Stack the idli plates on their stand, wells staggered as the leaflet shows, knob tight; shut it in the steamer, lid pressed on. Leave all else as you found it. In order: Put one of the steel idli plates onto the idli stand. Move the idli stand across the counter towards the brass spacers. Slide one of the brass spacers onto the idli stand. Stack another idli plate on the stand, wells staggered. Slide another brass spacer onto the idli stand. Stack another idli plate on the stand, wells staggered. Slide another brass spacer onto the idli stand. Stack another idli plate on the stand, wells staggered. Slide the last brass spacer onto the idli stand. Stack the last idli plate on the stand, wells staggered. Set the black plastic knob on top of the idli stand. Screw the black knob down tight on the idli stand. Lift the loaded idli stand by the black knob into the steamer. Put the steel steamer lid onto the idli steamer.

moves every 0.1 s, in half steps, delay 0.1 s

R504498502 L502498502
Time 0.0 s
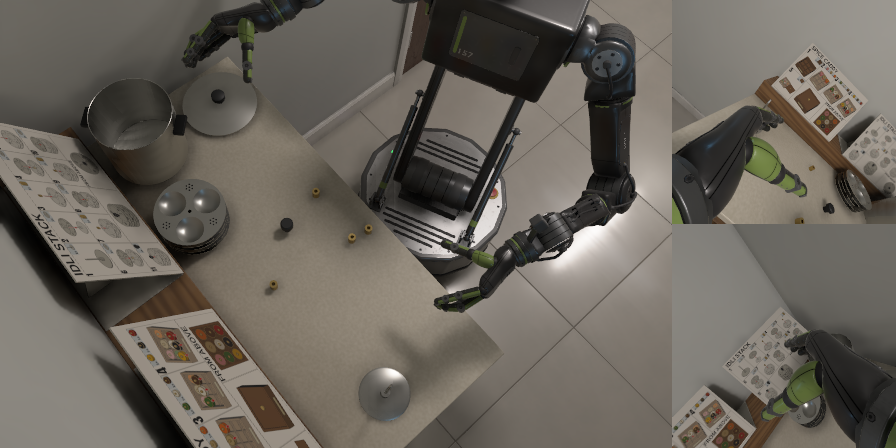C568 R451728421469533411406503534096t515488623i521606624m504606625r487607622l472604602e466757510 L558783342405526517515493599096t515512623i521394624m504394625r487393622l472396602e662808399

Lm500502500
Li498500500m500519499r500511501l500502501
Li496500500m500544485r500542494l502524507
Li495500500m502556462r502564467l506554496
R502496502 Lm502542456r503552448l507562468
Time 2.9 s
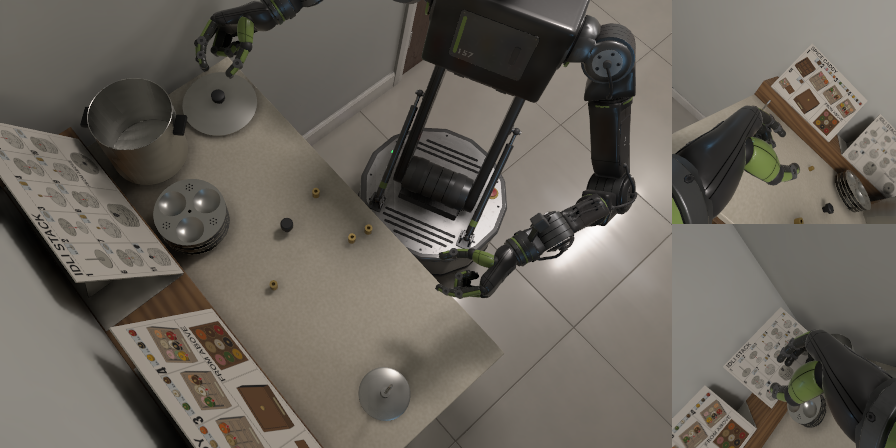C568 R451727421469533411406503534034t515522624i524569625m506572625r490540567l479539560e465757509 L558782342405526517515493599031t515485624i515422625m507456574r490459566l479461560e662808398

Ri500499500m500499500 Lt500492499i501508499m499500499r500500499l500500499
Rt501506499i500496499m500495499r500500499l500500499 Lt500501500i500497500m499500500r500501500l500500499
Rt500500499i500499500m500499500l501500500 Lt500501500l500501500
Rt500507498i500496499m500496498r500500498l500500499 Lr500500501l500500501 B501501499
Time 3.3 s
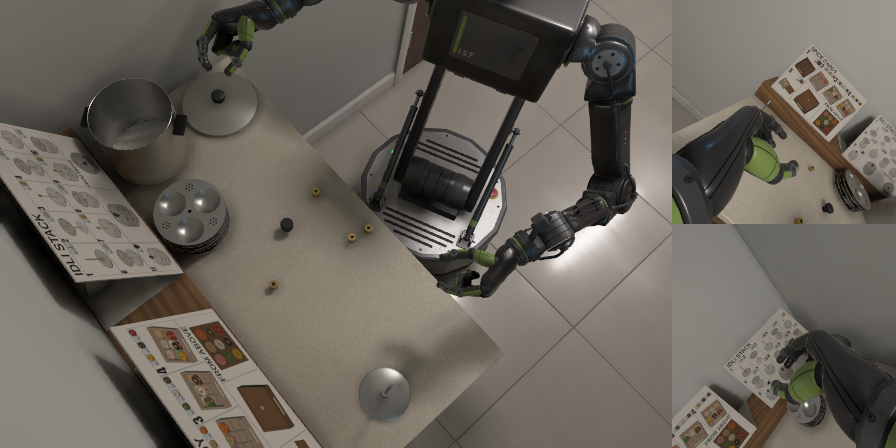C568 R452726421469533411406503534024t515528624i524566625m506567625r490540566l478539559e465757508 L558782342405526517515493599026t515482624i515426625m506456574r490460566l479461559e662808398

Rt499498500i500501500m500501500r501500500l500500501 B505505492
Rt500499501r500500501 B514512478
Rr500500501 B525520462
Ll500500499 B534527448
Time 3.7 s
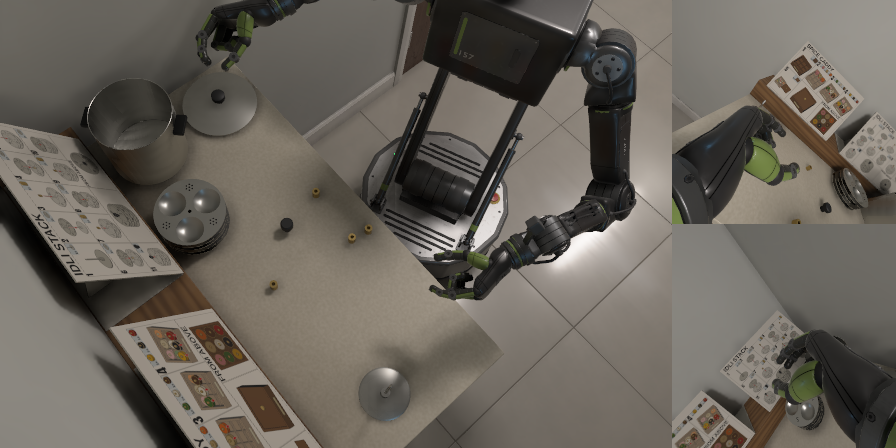C568 R451726425465533412408503538024t515527624i524566625m506567625r490540566l478539560e467758509 L553781341406526521520493598030t515485624i515422625m506456574r490460566l479461560e660808393

B540532439
B545535433
B546536432
B544534434
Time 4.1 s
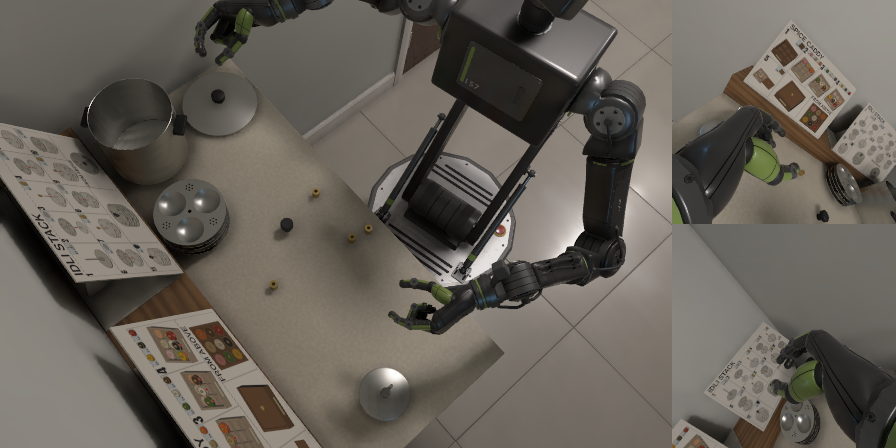C568 R448726428449533421417503555025t515527624i524567625m506567625r490540566l478539560e479758510 L533782327411526539538493592030t515485624i515422625m506456574r490460566l479461559e649807362

B539530440
B533526450
B524520463
B514511478
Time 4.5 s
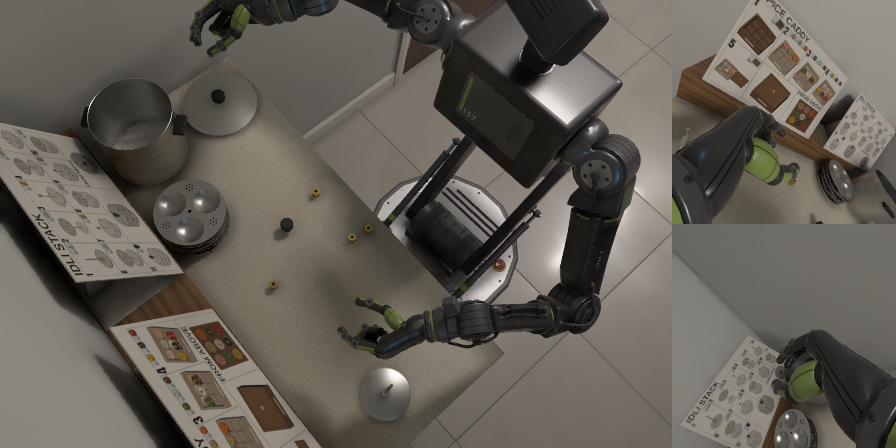C568 R445726434436533431427503568025t515527624i524567625m506567625r490540566l478539560e491757510 L512782319419526553553493584030t515485624i515422625m506456574r490460566l478461559e630808332

hold
hold
hold
hold
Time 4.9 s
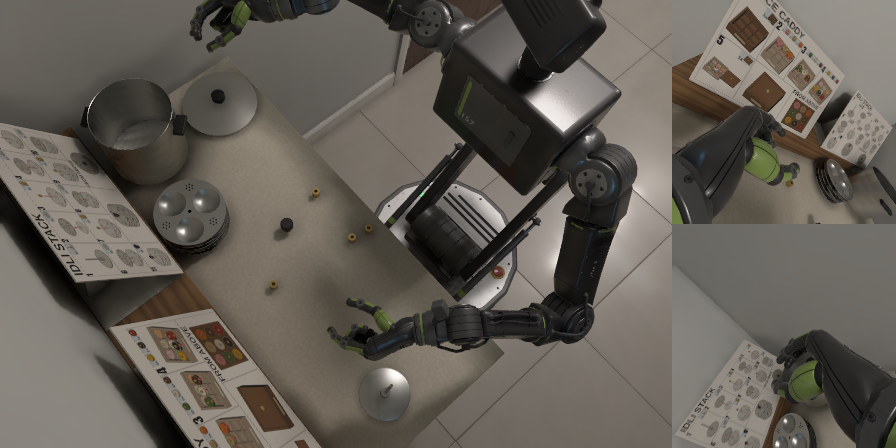C568 R445726436434533432429503570025t515527624i524567625m506567625r490540566l478539560e494757510 L509781320421526555555493583030t515485624i515422625m506456574r490460566l478461559e626808327

hold
hold
hold
hold
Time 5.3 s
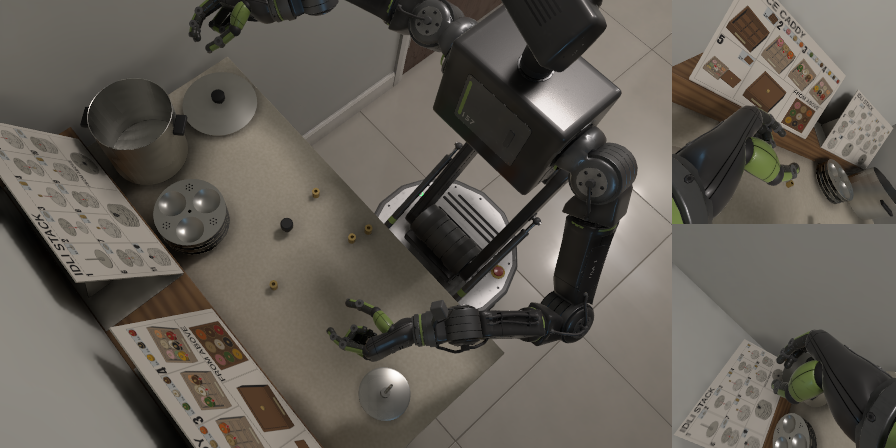C568 R445726435434533432429503570025t515527624i524567625m506567625r490540566l478539560e493758509 L508782319421526555555493583030t515485624i515422625m506456574r490460566l478461559e626808327

hold
hold
hold
R502496496500498502500
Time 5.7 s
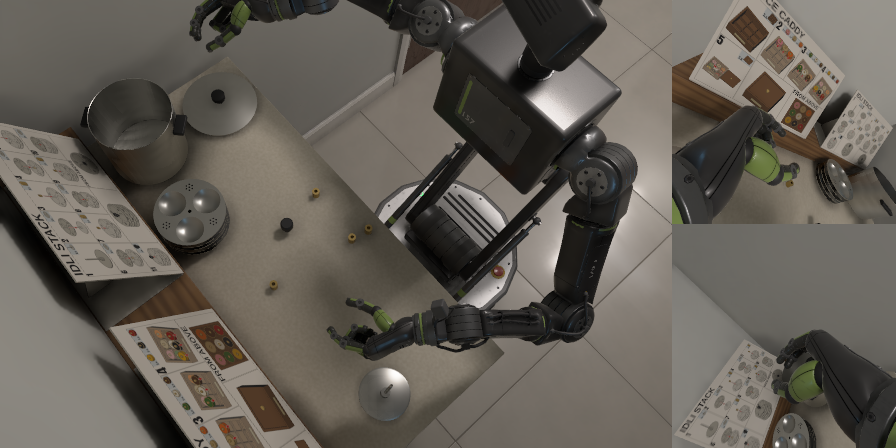C568 R445726436434533432429503570025t515527624i524567625m506567625r490540566l478539560e493757509 L509782320421526555555493583030t515485624i515422625m506456574r490460566l479461559e626808327

R499492492502496504500
R497488490503496508500
R494484485505492511500
R491480477508490517500e498498496
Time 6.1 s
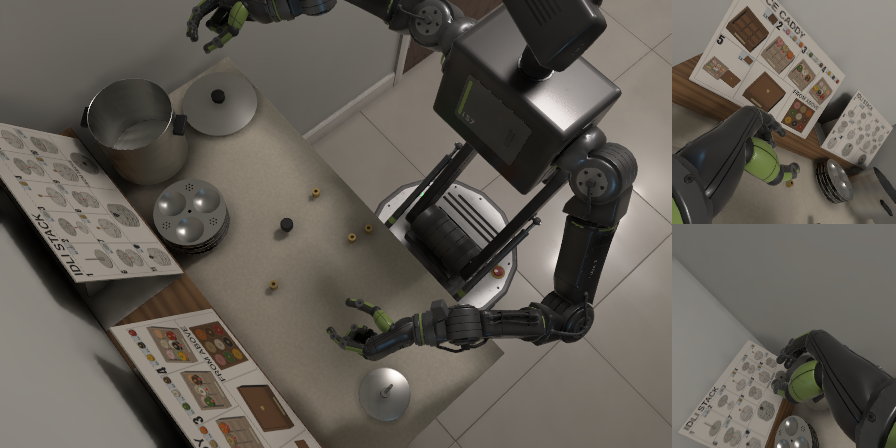C568 R444725434435532431427499568025t515527624i524567625m506567625r490540566l478539560e493758509 L509782320421526555555493583030t515485624i515422625m506456574r490460566l478461559e626808327

R491476473511488521500e498498496
R490472469513486523500e498496498
R489468463515484526500e498492500
R491466461518482532500
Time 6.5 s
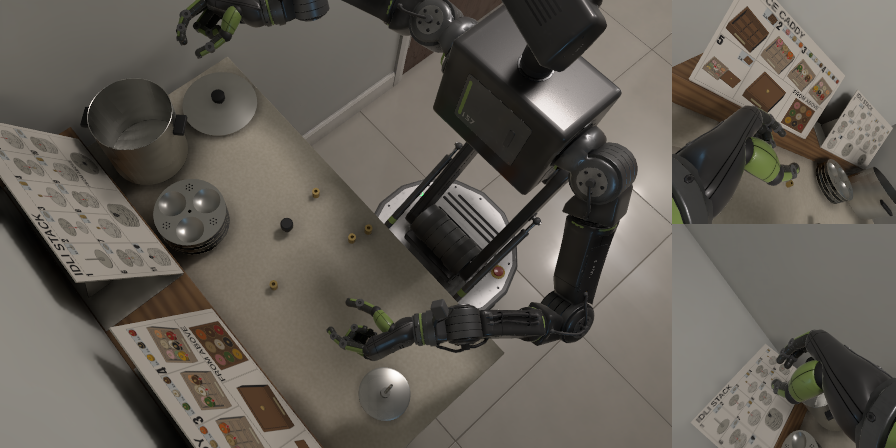C568 R441721428437529428423484561025t515527624i524567625m506567625r490540566l478539560e492757508 L509782320421526555555493583030t515485624i515422625m506456574r490460566l479461559e626808327

R493466457521482538500
R496466452525482541500e496500497
R498466450530480545500e498492500
R504470447532480548500e498494498
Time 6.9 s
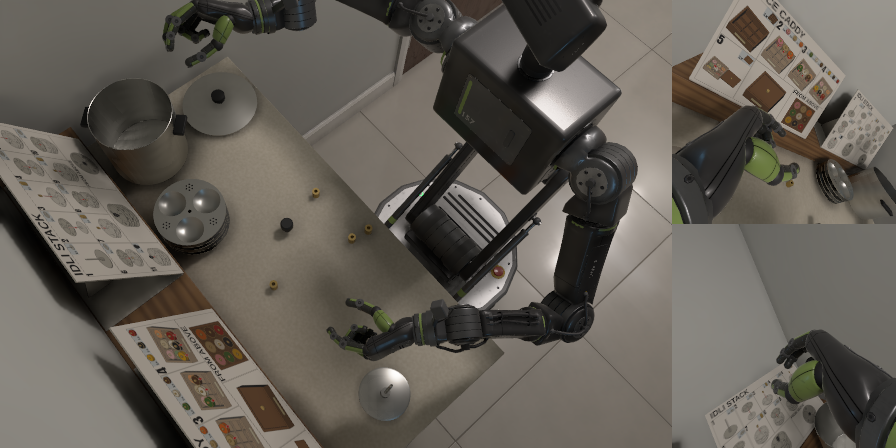C568 R439712417440524424425449543025t515527624i524567625m506567625r490540566l478539560e491757506 L508782320421526555555493583030t515485624i515422625m506456574r490460566l478461559e626808327

R509476444535480554500e498496496
R515482440539482558500e496494497
R521492437544482561500e495492495
R527504436546480563500e495496493
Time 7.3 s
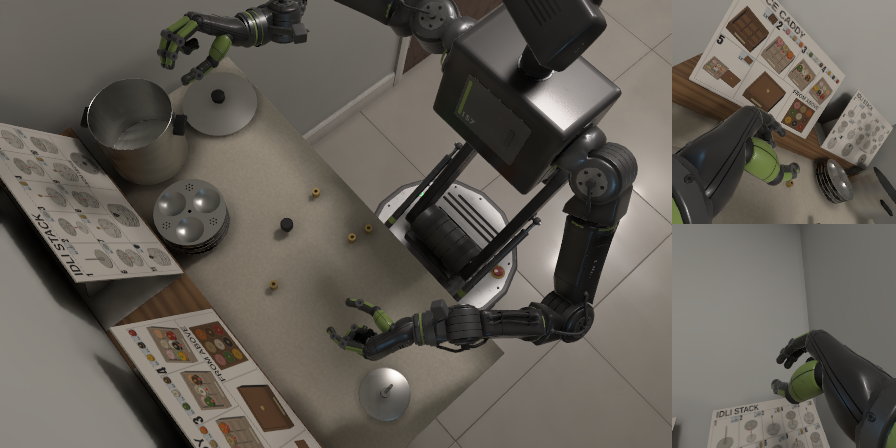C568 R440708404441522423450414514025t515527624i524567625m506567625r490540566l478539560e490755505 L509782320421526555555493583030t515485624i515422625m506456574r490460566l479461559e626808327

R531516436548480565500e495498495
R535532437551478568500e495496495
R537546441553478570500e495494495
R538564445553476572500e495498495
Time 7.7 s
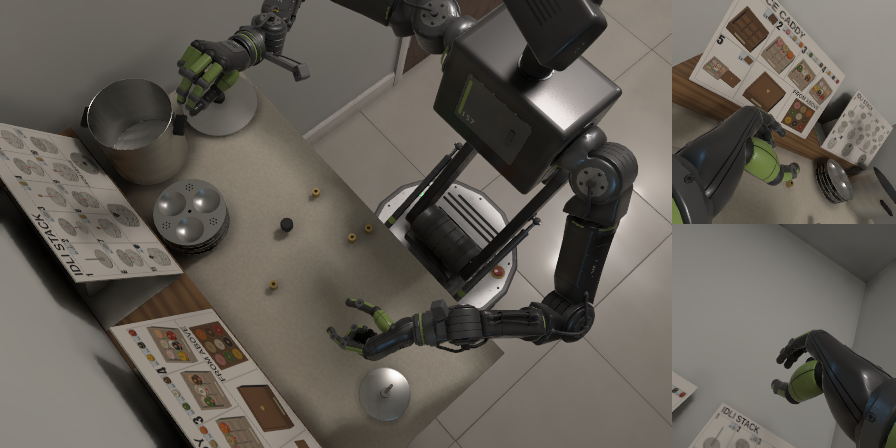C568 R446713390441522422499404474025t515527624i524567625m506567625r490540566l478539560e489754504 L509782320421526555555493583030t515485624i515422625m506456574r490460566l478461559e626807327

R538578451555474572500
R538594461557472570500
R536604465555468568500
R532614466554464564500
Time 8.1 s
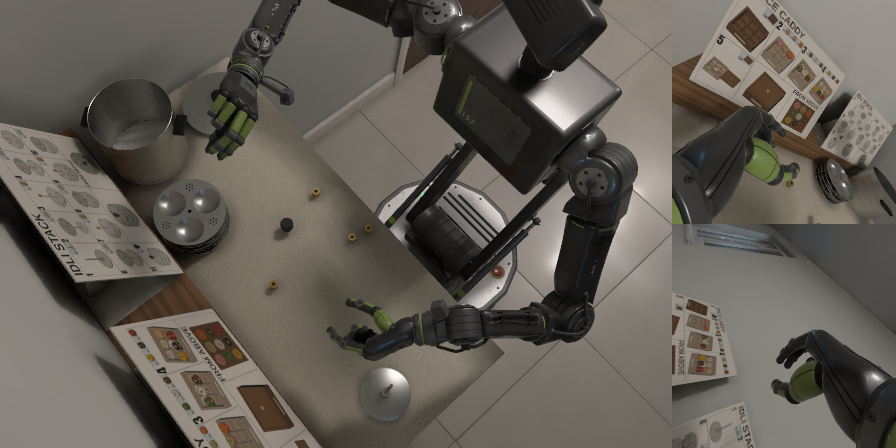C568 R454732380443523421553437444025t515527624i524567625m506567625r490540566l478539560e488753502 L509782320421526555555493583030t515485624i515422625m506456574r490460566l479461559e626807327

R529622470558462560500e482490468
R524624483559460555500e482482466
R518622496559458551500e481486460
R511618505558458547500e480488454
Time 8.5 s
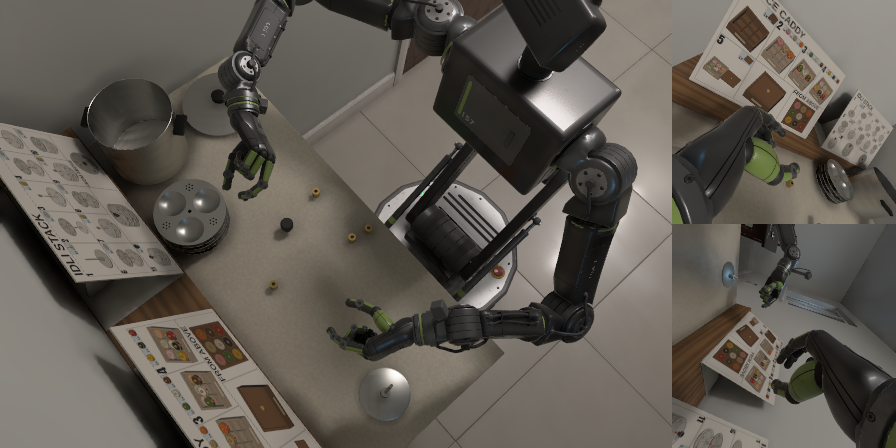C568 R459756374452532418583487446025t515527624i524567625m506567625r490540566l478539560e485751496 L508782319421526555555493583030t515485624i515422625m506456574r490460566l478461559e626808327

R502612514560460543500e482488454
R491602525559464541500e482484452
R482588536559466537500
R475572545556470533500
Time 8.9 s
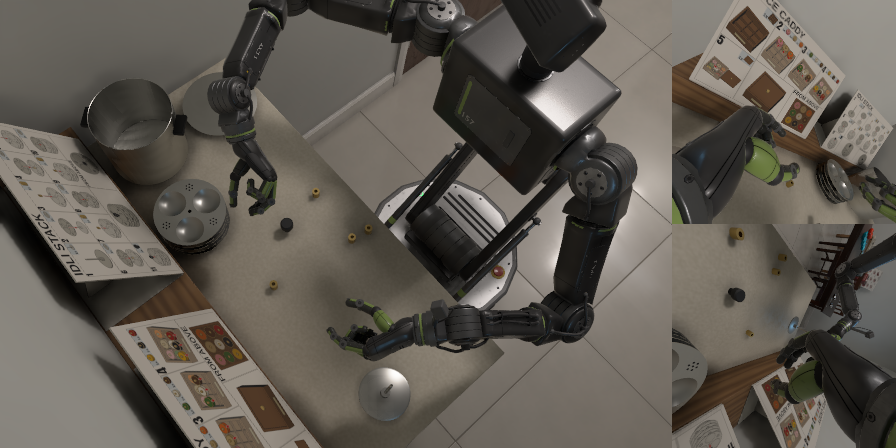C568 R459782376462552424591536479025t515527624i524567625m506567625r490540566l478539560e481749486 L509782319421526555555493583030t515485624i515422625m506456574r490460566l478461559e626808327

R470556550554474530500
R468542552551478526500
R468528552547482523500
R470518548543486519500
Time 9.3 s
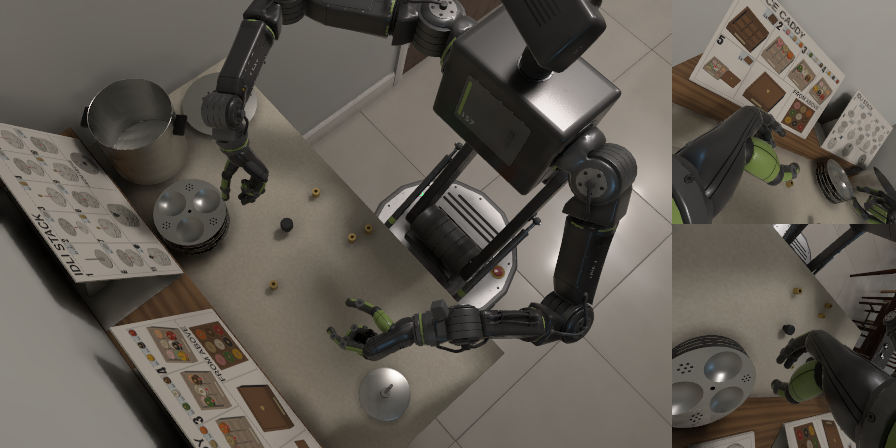C568 R451798389461573444579558520025t515527624i524567625m506567625r490540566l478539560e479746478 L509782320421526555555493583030t515485624i515422625m506456574r490460566l478461559e626808327

R473510542538488516500
R476502535532490514500
R482498530526494511500
R487496524519496508500
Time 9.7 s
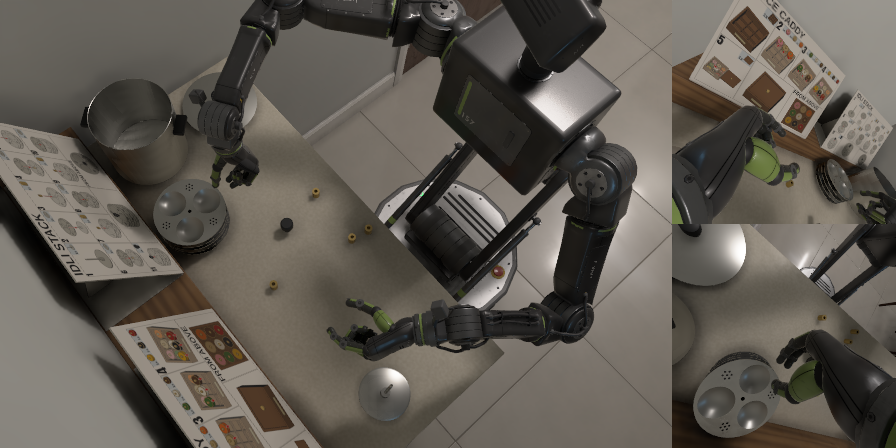C568 R445801398456580460569559543025t515527624i524567625m506567625r490540566l478539560e478743472 L509782319421526555555493583030t515485624i515422625m506456574r490460566l478461559e626808327

R492496513513498505500
R497498506
hold
hold
